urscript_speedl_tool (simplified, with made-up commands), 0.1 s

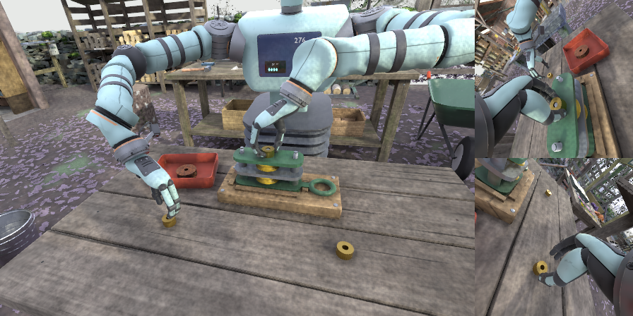R -171 330 385, 0 100 -1, 73 0 -68, 40, tips 13 13 104, 18 65 105, 4 66 105. L 52 258 470, 2 100 -1, 96 -1 29, 20, tips 14 -24 104, 17 -57 105, 3 -56 104. Base. Camera 377, -3 50 86, 100 7 0

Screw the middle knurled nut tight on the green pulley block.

right: speedl(in_tool([0.000, 0.000, 0.000, 0.00, 0.00, 0.00]), a=5)
right: rq_move(129)
right: set_thumb([0.000, 0.000, 0.000])
right: set_index([0.000, 0.000, 0.000])
right: set_middle([0.000, 0.000, 0.000])
left: speedl(in_tool([0.000, 0.000, 0.000, -0.01, -0.02, 2.10]), a=5)
left: rq_move(240)
left: set_thumb([-0.007, 0.016, 0.010])
left: set_index([0.003, -0.010, 0.005])
left: set_middle([0.000, 0.000, 0.000])
set_base([0.000, 0.000, 0.00])
